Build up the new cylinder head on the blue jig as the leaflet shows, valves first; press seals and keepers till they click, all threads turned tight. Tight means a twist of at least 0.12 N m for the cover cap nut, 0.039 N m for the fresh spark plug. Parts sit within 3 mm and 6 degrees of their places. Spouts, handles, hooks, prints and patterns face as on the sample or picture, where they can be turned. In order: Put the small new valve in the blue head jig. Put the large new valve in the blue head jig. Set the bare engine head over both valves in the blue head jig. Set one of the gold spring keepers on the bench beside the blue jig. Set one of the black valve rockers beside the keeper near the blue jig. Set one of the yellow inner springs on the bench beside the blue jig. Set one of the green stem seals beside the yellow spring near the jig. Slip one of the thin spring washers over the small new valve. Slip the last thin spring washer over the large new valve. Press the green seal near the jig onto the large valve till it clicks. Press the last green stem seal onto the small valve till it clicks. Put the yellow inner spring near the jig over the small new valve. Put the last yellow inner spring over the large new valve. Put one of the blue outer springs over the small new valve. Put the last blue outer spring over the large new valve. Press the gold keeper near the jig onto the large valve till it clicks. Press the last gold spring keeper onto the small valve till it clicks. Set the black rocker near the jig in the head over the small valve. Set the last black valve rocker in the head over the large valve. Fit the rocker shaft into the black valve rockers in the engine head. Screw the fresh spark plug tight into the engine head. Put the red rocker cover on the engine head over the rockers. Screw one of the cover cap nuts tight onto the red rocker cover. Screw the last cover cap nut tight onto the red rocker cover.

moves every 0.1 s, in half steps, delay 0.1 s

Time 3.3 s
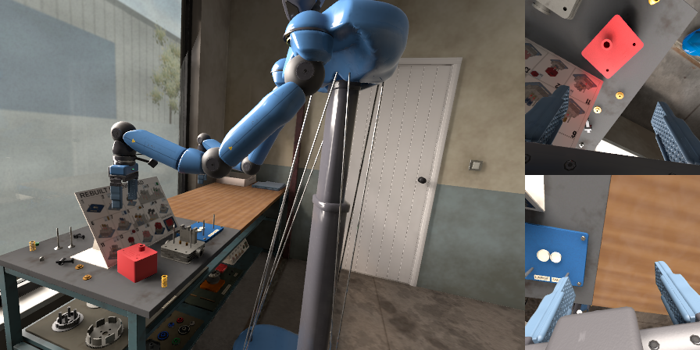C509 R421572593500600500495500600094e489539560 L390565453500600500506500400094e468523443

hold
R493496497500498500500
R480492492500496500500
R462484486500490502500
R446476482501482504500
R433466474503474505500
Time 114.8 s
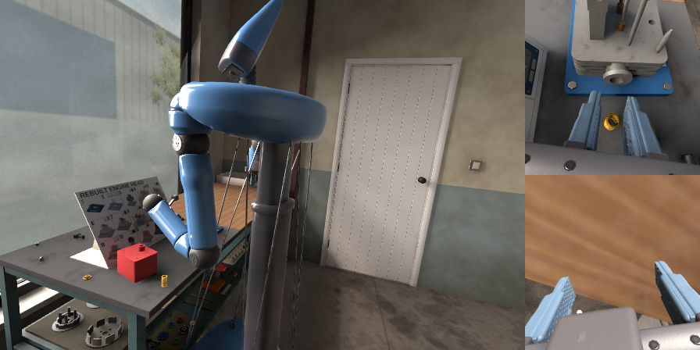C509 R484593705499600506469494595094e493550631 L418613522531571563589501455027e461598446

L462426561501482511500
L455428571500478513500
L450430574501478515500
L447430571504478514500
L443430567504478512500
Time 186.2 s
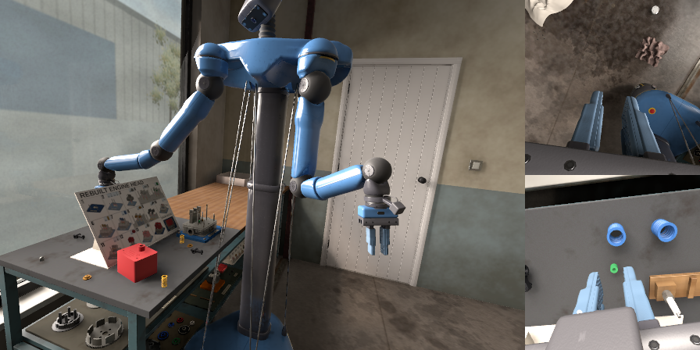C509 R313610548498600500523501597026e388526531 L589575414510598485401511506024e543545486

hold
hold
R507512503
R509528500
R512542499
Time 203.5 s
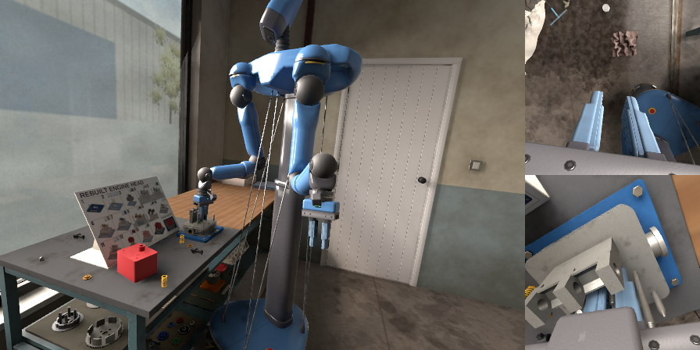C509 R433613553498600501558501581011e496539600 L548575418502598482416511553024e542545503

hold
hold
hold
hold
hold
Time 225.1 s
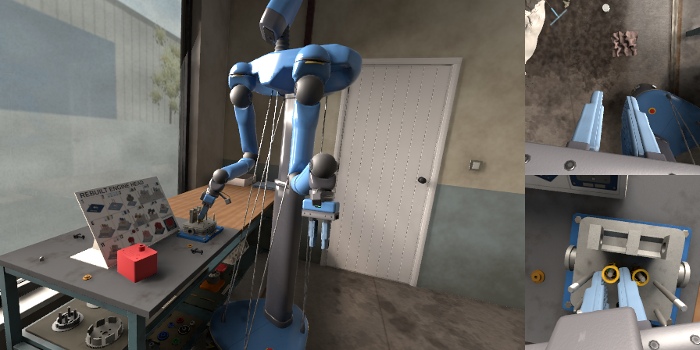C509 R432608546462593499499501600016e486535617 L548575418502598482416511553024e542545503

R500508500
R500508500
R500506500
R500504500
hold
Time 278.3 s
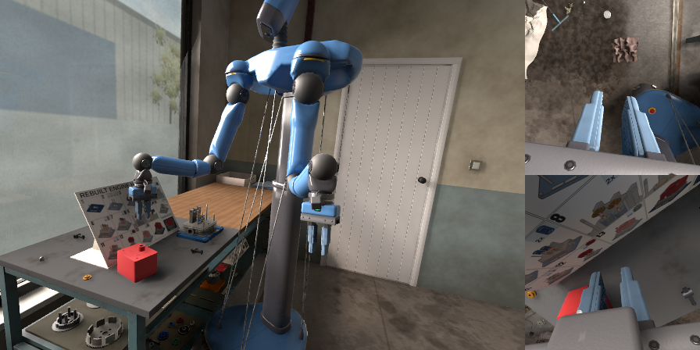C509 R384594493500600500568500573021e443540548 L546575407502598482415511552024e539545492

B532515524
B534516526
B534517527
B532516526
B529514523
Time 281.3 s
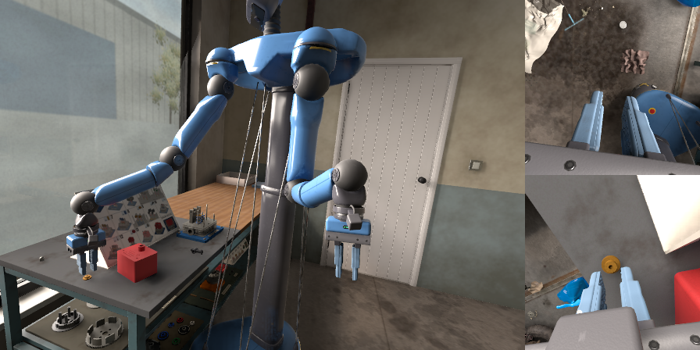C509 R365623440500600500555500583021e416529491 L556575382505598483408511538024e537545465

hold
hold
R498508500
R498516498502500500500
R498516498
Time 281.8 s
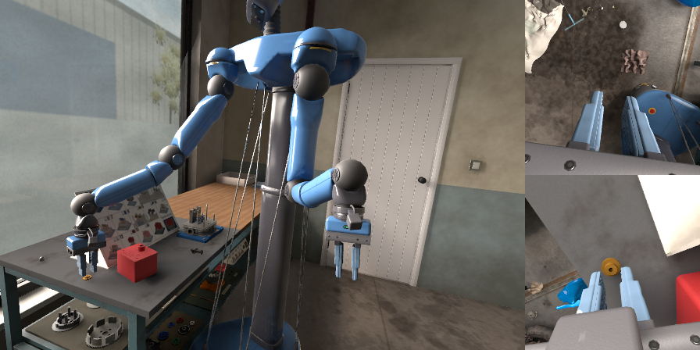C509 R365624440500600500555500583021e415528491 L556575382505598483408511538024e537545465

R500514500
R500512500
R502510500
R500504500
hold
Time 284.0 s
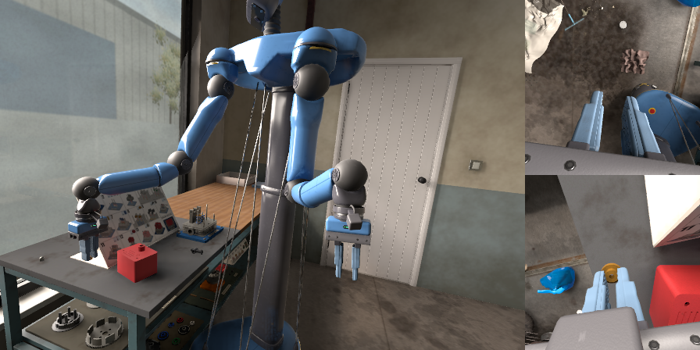C509 R368607440500600500533500595013e422534497 L556575382505598483408511538024e537545465

R564444499500468500500
R572460498500470498500
R568474497500474498500
R556484498500478500500
R540492499500484500500
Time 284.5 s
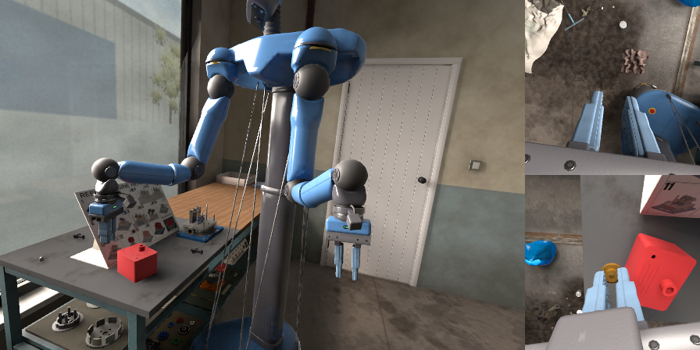C509 R384593439500600500504500600013e433539503 L556575382505598483408511538024e537545465

R524496500500490498500
R510498499
hold
R502500500
hold
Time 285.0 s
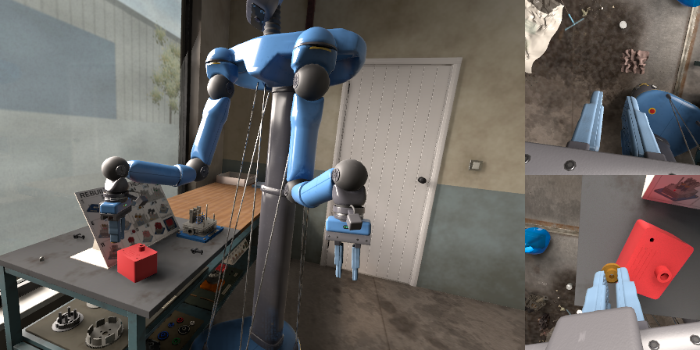C509 R391592439500600500496500600013e436540505 L556575382505598483408511538024e537545465

hold
B494497497
B483493492
R500498504 B471487487
B462483483
B454480480
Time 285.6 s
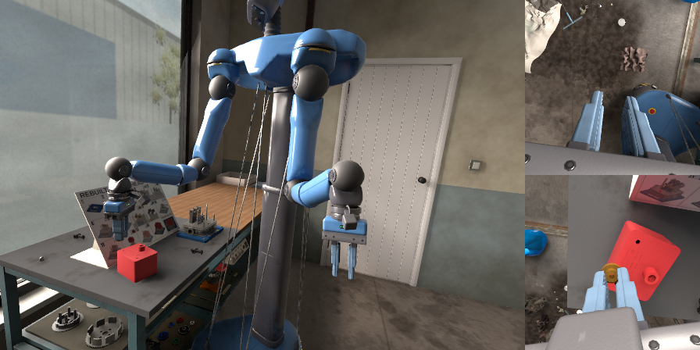C509 R391593447500600501498499600013e437540513 L555576386505599484409511540024e538545471

B448478478
B447477477
B449478477
B453480478
B459483481
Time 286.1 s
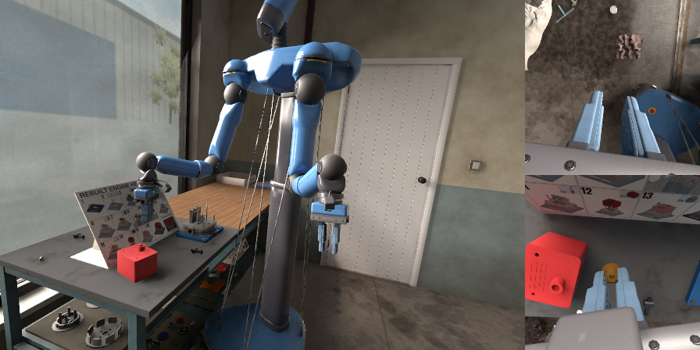C509 R394592488500600500506500600013e446540548 L553575414503598482413511548024e542545498

B469487485
B480491490
R498502494502500500500 B491495496
hold
hold
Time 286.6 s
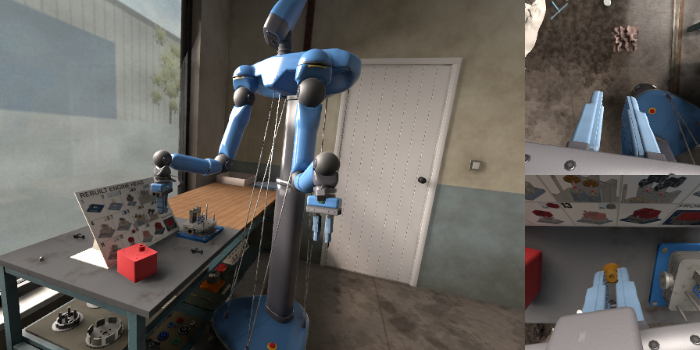C509 R398592510500600499511501599013e452540567 L553575428502598482415511552024e546545512

hold
hold
hold
R511496515500496500500 B500500500
R518496525500492500500
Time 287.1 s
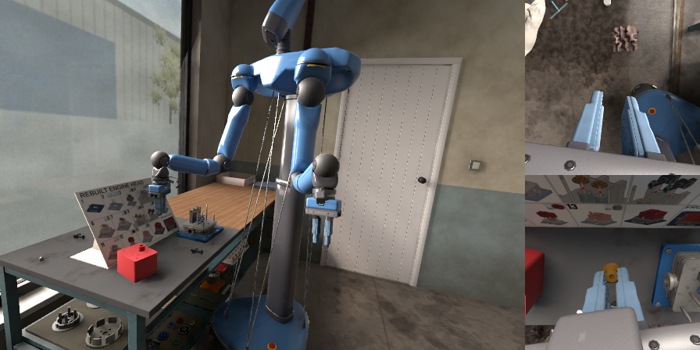C509 R397592508500600500511499599013e451540566 L552575426502598483415511552024e545545512

R526496532500484500500
R535496541500476500500
R544494555500470500500
R551492564500466500500
R553492566500464500500
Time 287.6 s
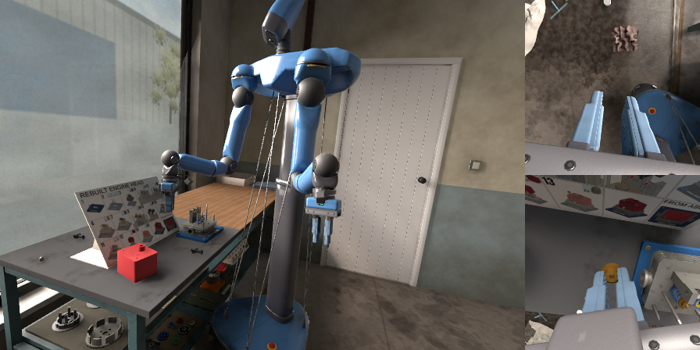C509 R405591518500600500493500600013e460544575 L552575426502598483415511552024e545545512

R553492566500464500500
R551494564500466500500
R551494562502466500500
R551494562502464500500
R551494564500464500500
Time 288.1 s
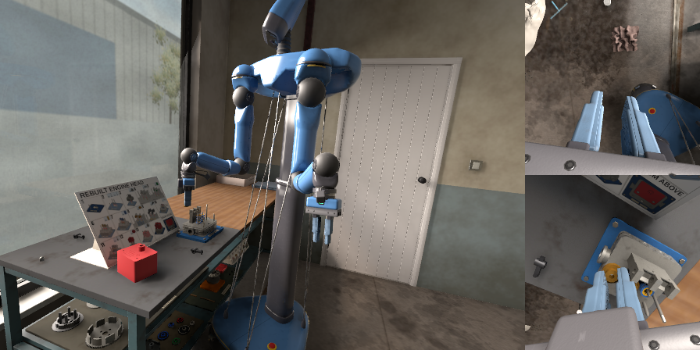C509 R420589536500600500460500592013e476545591 L552575427502598482415511552024e545545512

R549494561500468500500
R544498555500470500500
R535506545500474500500
R527514534502480500500
R515518519502488500500
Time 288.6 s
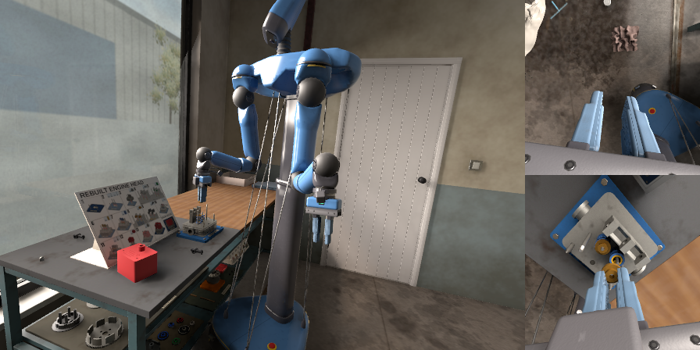C509 R432588552499600499435500576013e491541605 L552575427502598482415511552024e545545512

R509518509
R502512504
hold
hold
hold
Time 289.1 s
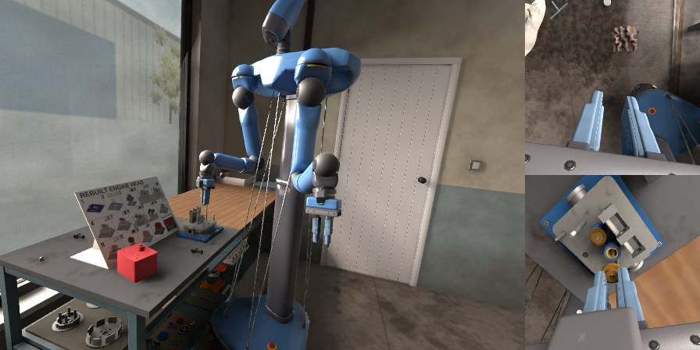C509 R434592555500600500431500572013e494540607 L552575427502598482415511552024e545545512

R496510500
R494524498
R494532498
R498534500500498498500
R500526500
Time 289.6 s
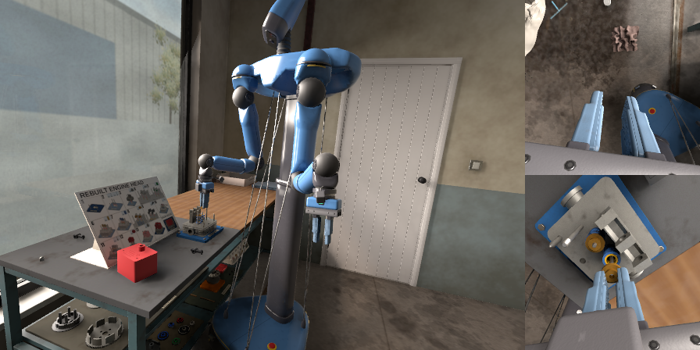C509 R433597554500600500431500572013e494540607 L552575427502598482415511552024e545545512

R500518500
R500512500
R500508500
R500504500
hold
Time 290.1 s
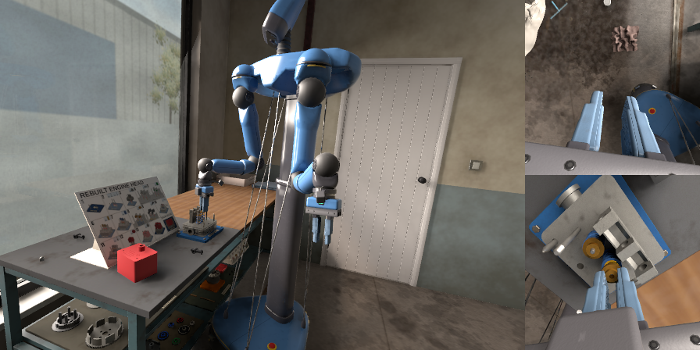C509 R433602554501600500430501572013e494540606 L552575427502598482415511552024e545545512

R500500500
hold
R500502500
R500508500
R500518500
R500522500
R500524500
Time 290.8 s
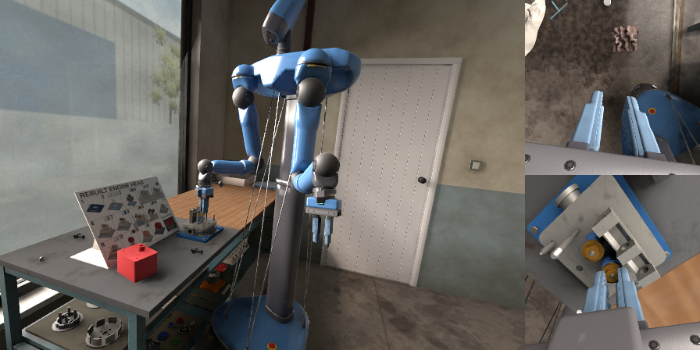C509 R433604554501600500430501572013e494541606 L552575427502598482415511552024e545545512

R502528502500500500500
R502534502
R502536502
R502534502
R502526504
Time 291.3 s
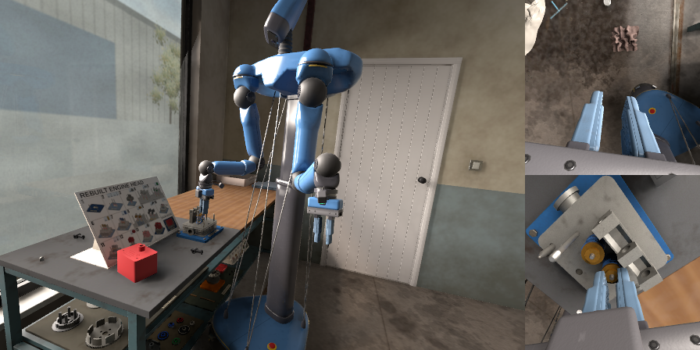C509 R433605554498600499431500572013e494540606 L553575427502598482415511552024e545545512

R502516504
R502508502
R502502502
R502500502
hold
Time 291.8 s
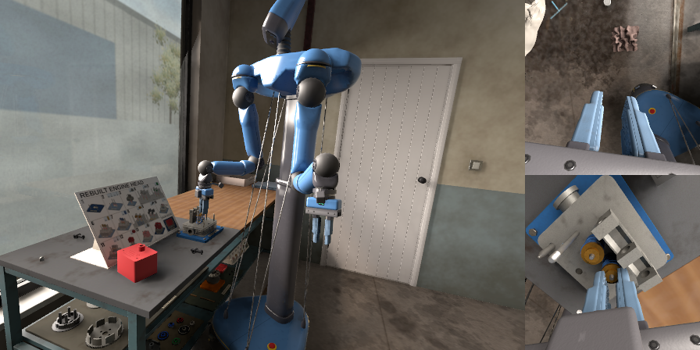C509 R433605554500600499430500572013e494541606 L552575427502598482415511552024e545545512

hold
hold
R502500502500500500510
R502500502500500498505
hold
hold
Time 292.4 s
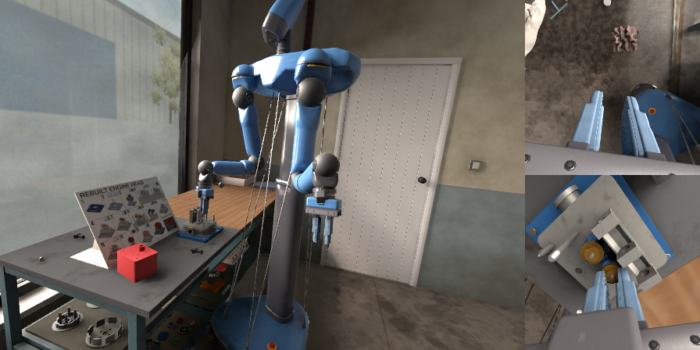C509 R433605554500600499430501572014e494540606 L552575427502598482415511552024e545545512

hold
hold
hold
hold
R498484500
R500464500500500502505
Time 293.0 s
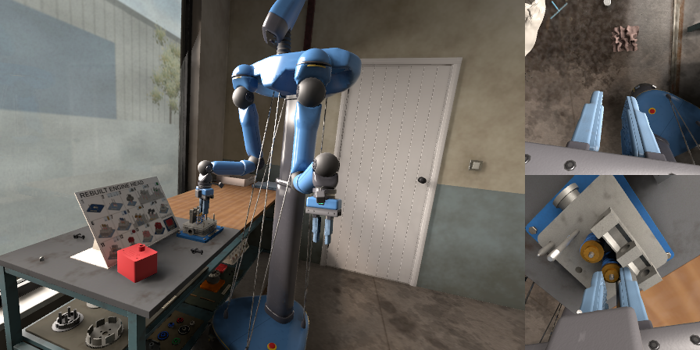C509 R434605555501600499430501572018e494540606 L552575427502598482415511552024e545545512

R500442498
R502428494500504500500
R507438463500516498500
R513458431500528498500
R515480411500536500500
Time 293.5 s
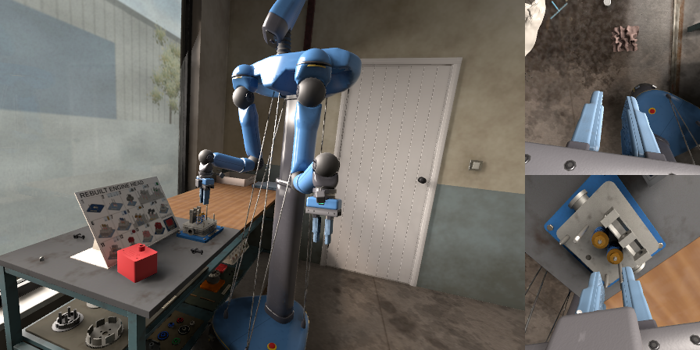C509 R434590551500600499434501575023e492541606 L552575427502598482415511552024e545545512

R519496404500538500500
R521502402500538498500
R519502404500538498500
R519506404500538498500
R519514404498538498500
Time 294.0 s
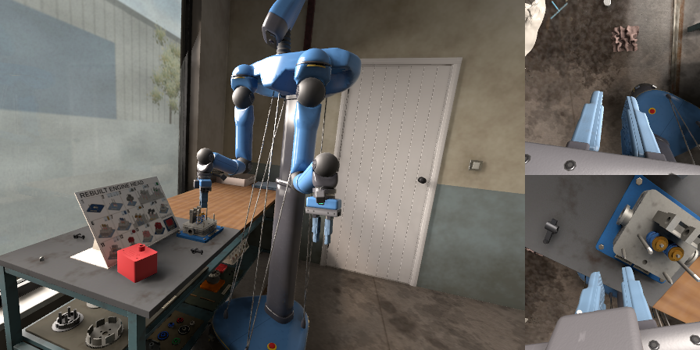C509 R439587526500600500464500593023e476545595 L552575427502598482415511552024e545545512

R517526408498538500500
R518540414500538500500
R515558427498538500500
R511570439498538500500
R509578455498536498500
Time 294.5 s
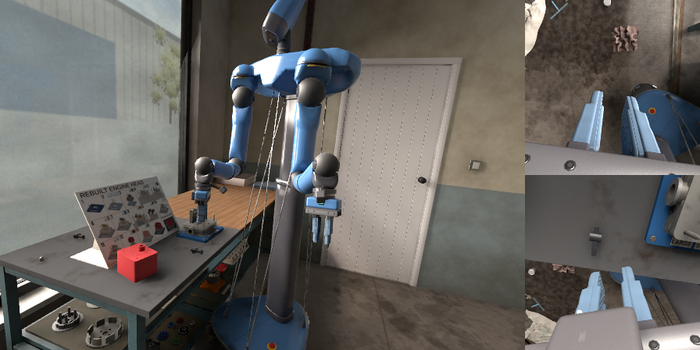C509 R443596502500600500499500600023e469545578 L552575427502598482415511552024e545545512

R506580469498534498500
R503572484498530500500
R502558494498522500500
R500542498498512500500
R500528500
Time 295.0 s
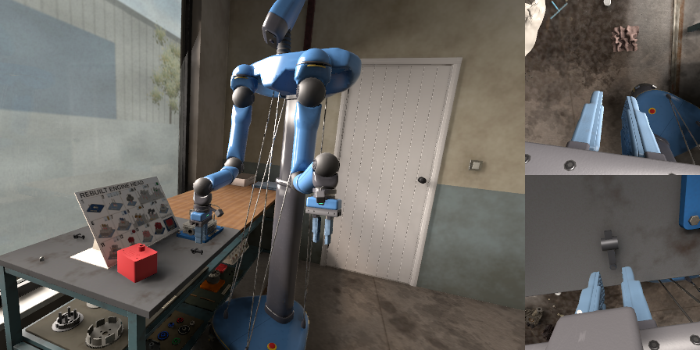C509 R445616495500600500528500596023e467544570 L552575427502598482415511552024e545545512

R500514500
R500504500500500500500
hold
hold
R500514502
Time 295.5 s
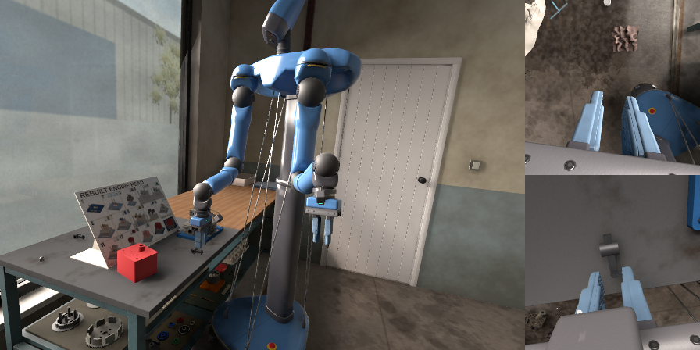C509 R445620495500600500530500595023e467543570 L552575427502598482415511552024e545545512

R500526504500502500500
R500528502
R500524500
R500518500
R500514500
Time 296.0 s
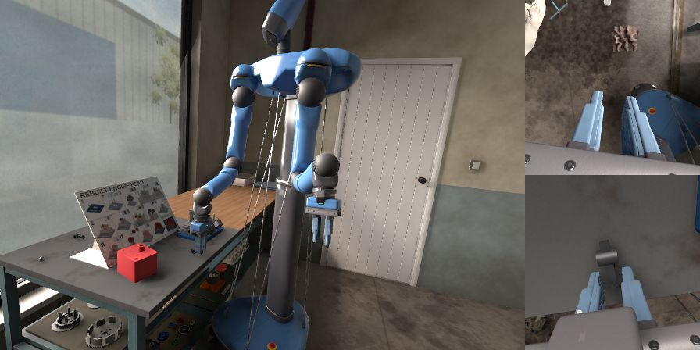C509 R445626495500600500531500595023e466543568 L552575427502598482415511552024e545545512

R500508500
hold
hold
R500500500500500500477
hold
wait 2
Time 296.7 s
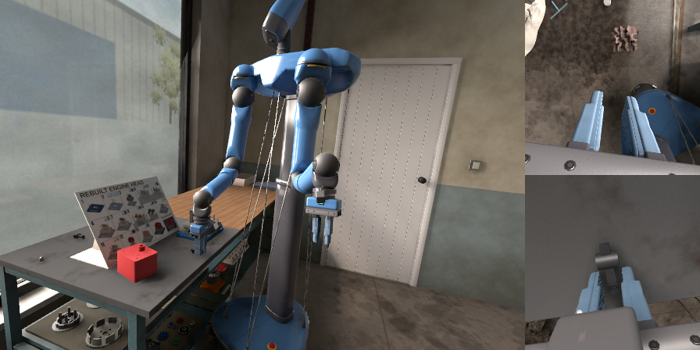C509 R445628495500600500531500595022e466543568 L552575427502598482415511552024e545545512

hold
hold
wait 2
R500482500
R500464502
R500442504
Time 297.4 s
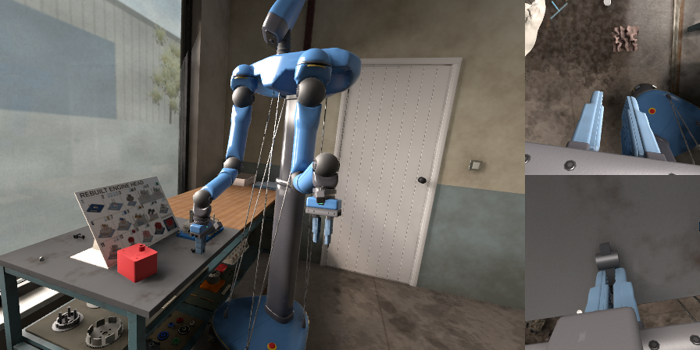C509 R445626495500600500531500595008e466543568 L552575427502598482415511552024e545545512

R498422506
R497406514
R494398525
R491400539
R486408553
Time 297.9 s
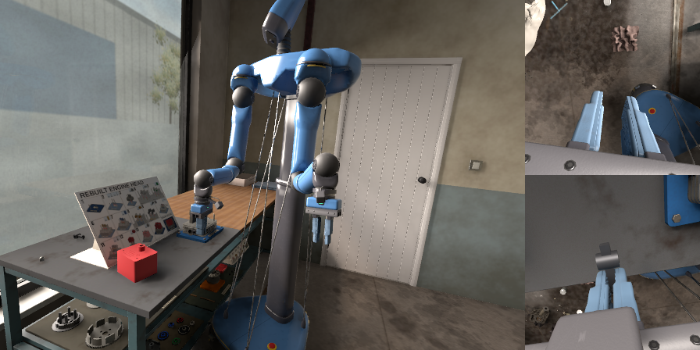C509 R444604498500600499531501595008e468544575 L552575427502598482415511552024e545545512

R483422571
R478440586
R475462598
R474480606
R474492608
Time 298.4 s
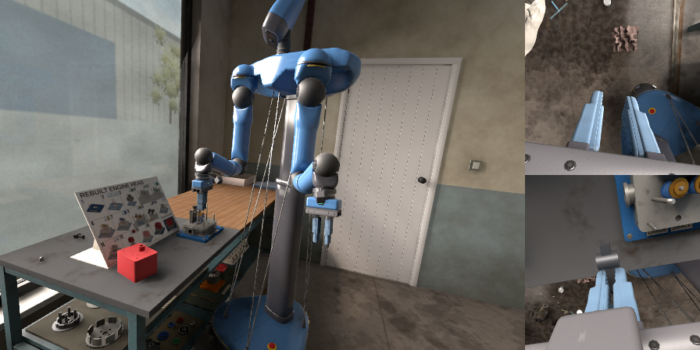C509 R439585518500600499531501595008e472545589 L552575427502598482415511552024e545545512

R474500606
R476506602502500502500
R477512594
R480522576
R484530555
